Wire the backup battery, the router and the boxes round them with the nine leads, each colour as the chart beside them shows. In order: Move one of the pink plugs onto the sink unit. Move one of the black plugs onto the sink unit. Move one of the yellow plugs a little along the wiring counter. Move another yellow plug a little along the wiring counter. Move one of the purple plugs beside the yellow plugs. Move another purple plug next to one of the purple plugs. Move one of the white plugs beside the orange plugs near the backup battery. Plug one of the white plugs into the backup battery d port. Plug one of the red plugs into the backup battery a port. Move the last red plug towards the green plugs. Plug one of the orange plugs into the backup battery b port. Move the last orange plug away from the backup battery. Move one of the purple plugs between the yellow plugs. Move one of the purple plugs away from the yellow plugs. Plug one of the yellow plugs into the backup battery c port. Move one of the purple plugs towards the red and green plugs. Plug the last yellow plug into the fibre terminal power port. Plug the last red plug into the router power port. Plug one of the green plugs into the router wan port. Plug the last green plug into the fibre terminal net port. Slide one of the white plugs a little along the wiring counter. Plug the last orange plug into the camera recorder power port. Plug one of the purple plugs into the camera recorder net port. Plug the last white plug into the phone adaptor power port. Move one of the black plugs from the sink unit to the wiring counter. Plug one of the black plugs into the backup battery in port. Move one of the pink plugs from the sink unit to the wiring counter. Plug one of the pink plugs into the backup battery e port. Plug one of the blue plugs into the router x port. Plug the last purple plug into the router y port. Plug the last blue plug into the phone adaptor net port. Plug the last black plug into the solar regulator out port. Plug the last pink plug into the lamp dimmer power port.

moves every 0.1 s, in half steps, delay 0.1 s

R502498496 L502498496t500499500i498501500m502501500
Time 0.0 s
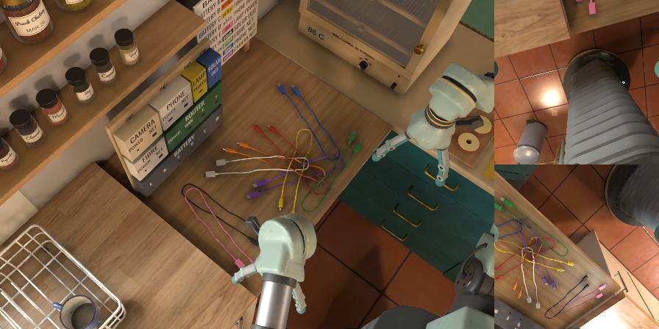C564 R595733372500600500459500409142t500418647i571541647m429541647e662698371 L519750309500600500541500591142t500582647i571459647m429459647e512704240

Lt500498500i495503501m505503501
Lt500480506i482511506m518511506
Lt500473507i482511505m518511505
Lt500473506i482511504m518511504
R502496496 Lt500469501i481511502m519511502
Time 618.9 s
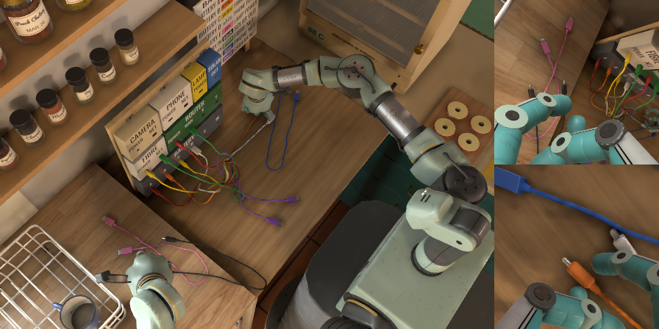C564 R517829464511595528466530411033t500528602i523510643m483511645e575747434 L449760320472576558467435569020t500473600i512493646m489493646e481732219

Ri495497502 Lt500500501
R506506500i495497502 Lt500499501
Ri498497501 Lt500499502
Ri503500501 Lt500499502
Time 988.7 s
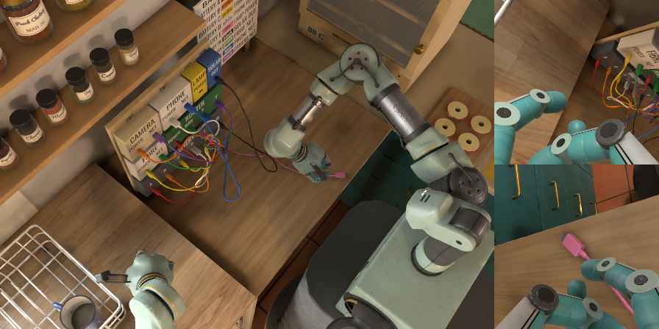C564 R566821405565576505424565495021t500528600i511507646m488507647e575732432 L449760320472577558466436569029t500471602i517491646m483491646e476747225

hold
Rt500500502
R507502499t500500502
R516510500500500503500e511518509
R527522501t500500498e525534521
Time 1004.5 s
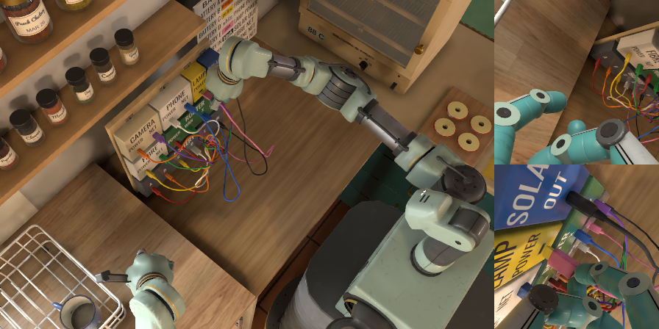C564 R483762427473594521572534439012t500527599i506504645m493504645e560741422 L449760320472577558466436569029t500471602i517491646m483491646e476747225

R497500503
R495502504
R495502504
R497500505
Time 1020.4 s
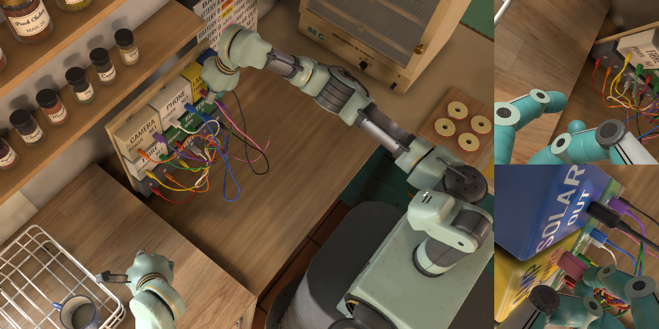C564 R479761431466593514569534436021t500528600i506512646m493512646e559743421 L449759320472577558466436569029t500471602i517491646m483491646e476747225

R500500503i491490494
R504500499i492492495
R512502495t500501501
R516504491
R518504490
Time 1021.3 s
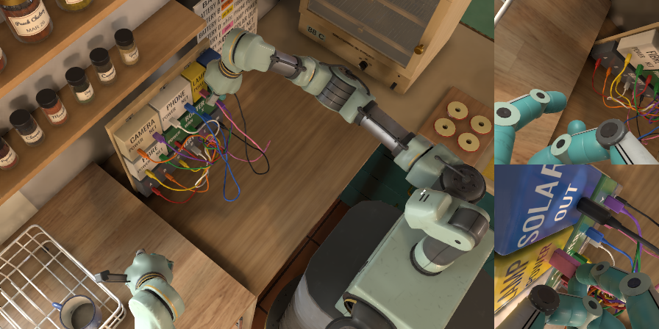C564 R481762429466593515568535436013t500528602i506504645m493505645e561745423 L449760320472577558466436569029t500471602i517491646m483491646e476747225

Ri493498496
Ri493498496
Ri507504500m493503500
Rt500500501
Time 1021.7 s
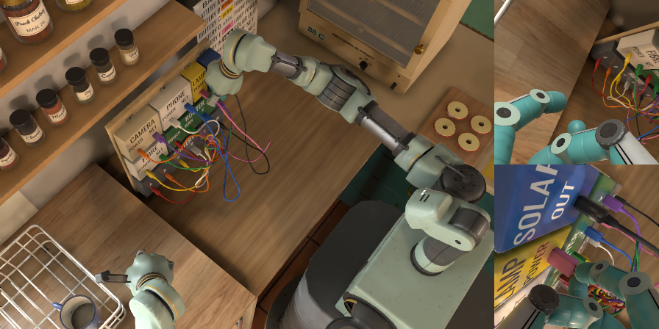C564 R481762429466593514568535436013t500528600i507503645m494505645e561745423 L449760320472577558466436569029t500471602i517491646m483491646e476747225

Ri506505499m492502499
Rt500500502i504503501m495501501
Rt500500502i501500502m499500502
Ri499499502m501500502
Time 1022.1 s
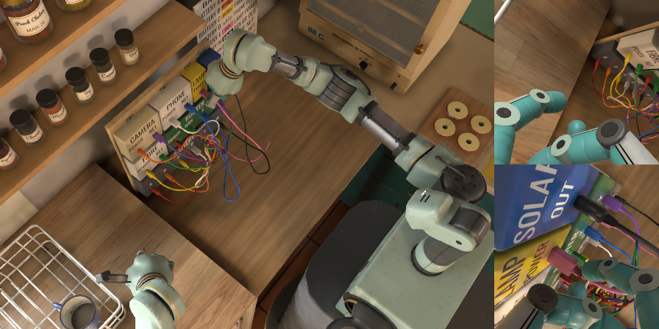C564 R481762429466593514568535436023t500528601i513508645m487508645e561745423 L449759320472577558466436569029t500471602i517491646m483491646e476747225

Rt500500498m502499501
Rt500499497
hold
hold
hold
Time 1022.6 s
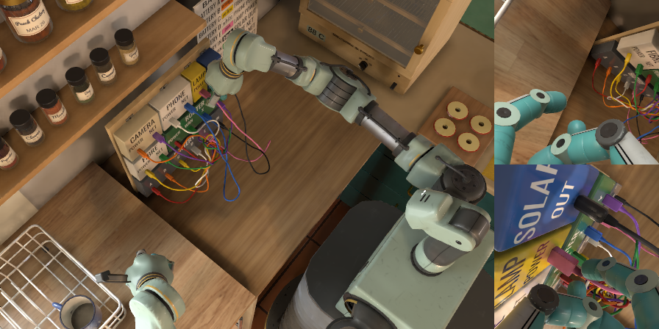C564 R481762429466593514568535436021t500527599i512507646m488507646e561745423 L449760320472577558466436569029t500471602i517491646m483491646e476747225

R509490498t500500501 L507494499504500502500
R515478496t500501501 L513490497509498505500
R529462491503500503500t500501502 L520484496519496510500
R545452488504498505500t500501502 L527476495528494515500
R572452489509494511500 L533472499535492520500
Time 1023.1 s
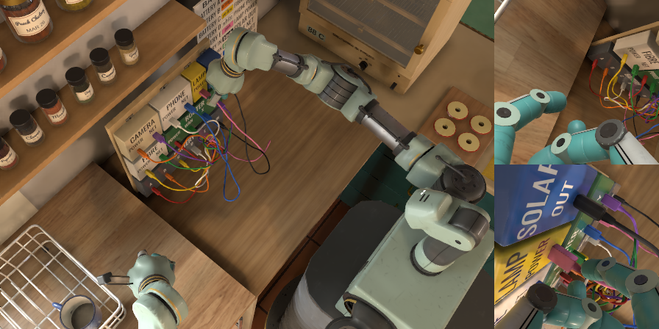C564 R483759428465593515568536436021t500528601i512507646m488507646e564742425 L450758320469572562467431564029t500471602i517491646m483491646e479747220

R597462494516490516500t500500501 L534468506539492522500
R623478504523484525500t500499498 L533470514539492522500
R638492512529482528500e628558575 L530472520536492522500e521496475
R646500518530480532500e639574566 L524478519530494517500
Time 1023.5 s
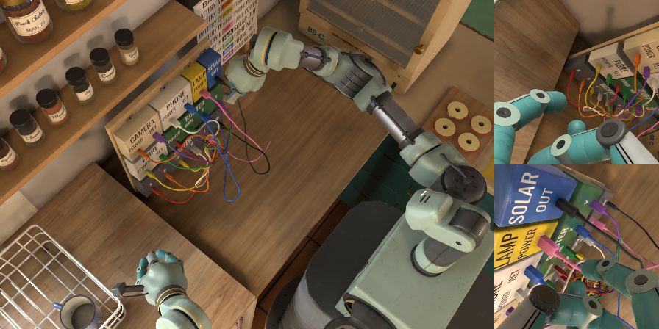C564 R498753428455587521567548444021t500528601i512507646m488507646e580745437 L454753321458554573474416547029t500471602i517491646m483490646e485746212

R649500521530480532500e646582555 L519482513522496513500
R650502526530480535500e651590540
R651502527530480535500e658604527
R651502530528482537500t500501501e658616508 L503496500503500500500
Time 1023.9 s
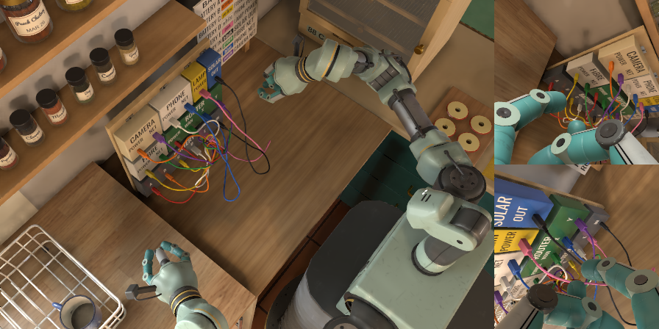C564 R520753432437572528561569461021t500527600i512507646m488507646e604759445 L457751323453542578479409536029t500471602i517491646m483490646e487746210

R648502533527482538500t500501502
R642502532525484536500t500501502 L503498500
R631504531524486535500e659614456 L503498500
R607502525519490529500t500499498e632592452
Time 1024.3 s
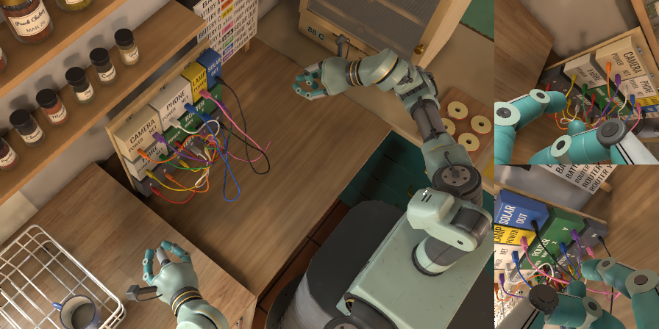C564 R542753437421553530548584477021t500528602i512507646m488507646e630778442 L457751323453541578479409535029t500471602i517491646m483490646e487746210

R581500518515492521500e593572456
R549498511
R525498505505498506500
R508498501
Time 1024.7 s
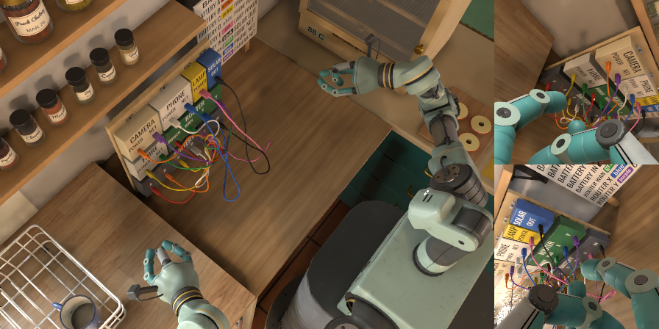C564 R555753440414542530539591486021t500527600i512507646m488507646e642787436 L457751323453541578479409536029t500471602i517491646m483490646e487746210

Rt500500501
Rt500501501
Rt500501502
Rt500501502
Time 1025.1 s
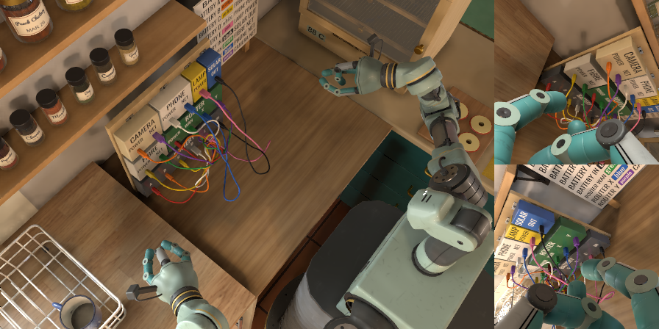C564 R555753440414541530538591486021t500528601i512507646m488507646e642787436 L457751324453542578479409536029t500471602i517491646m483490646e487746210

hold
R499498498t500499498 L502498496
hold
hold
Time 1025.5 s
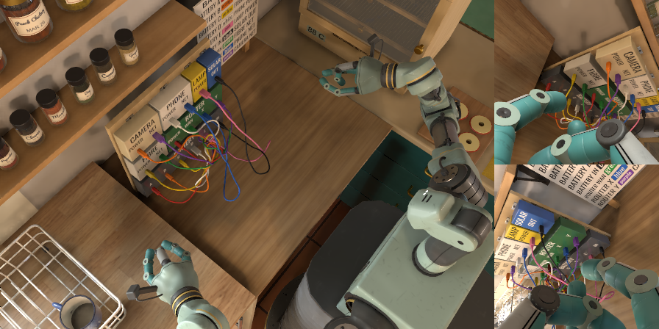C564 R555753440414541530538591486021t500528600i512507646m488507646e642787436 L457751323453541578479409536029t500471602i517491646m483490646e487746210

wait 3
Rt500501501
Rt500501502
Rt500501502
hold
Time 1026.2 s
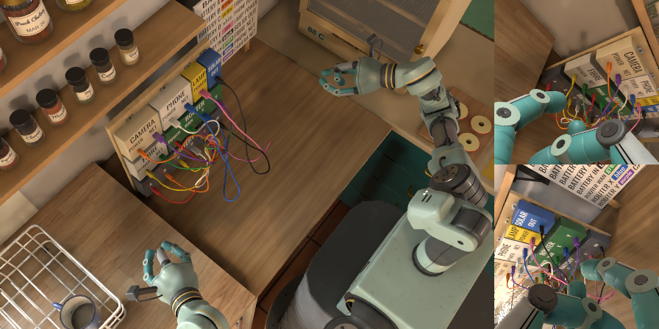C564 R555753440414541530538591486021t500528602i512507646m488507646e642787436 L457751323453542578479409536029t500471602i517491646m483490646e487746210

Rt500500498
hold
Rt500499498
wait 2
Rt500500501
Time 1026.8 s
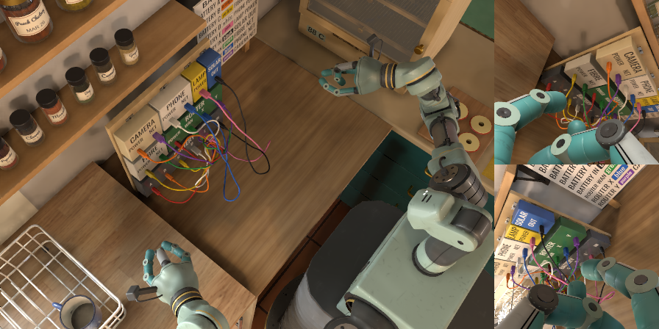C564 R555753440414541530538591486021t500528600i512507646m488507646e642787436 L457751323453542578479409536029t500471602i517491646m483490646e487746210

hold
Rt500501502
Rt500501502
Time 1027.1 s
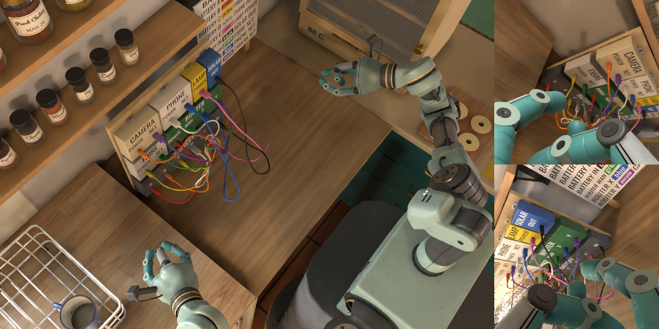C564 R555753440414541530538591486021t500528600i512507646m488507646e642787436 L457751323453542578479409536029t500471602i517491646m483490646e487746210

hold
Rt500499498
hold
Rt500499498
hold
hold
Rt500500501
hold
Rt500501502
Rt500501502
hold
Rt500500498
Rt500499497
Rt500499498
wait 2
Rt500500501
done
